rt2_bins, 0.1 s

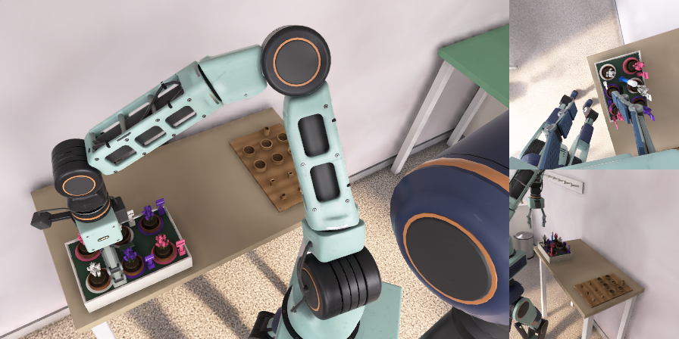R 449 29 227, 0 1 -100, 71 -70 0, 80. Base. Camera 117 355 1018, 13 -63 -77, -96 -28 7

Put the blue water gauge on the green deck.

1 128 128 128 128 128 128 107 128 128 128
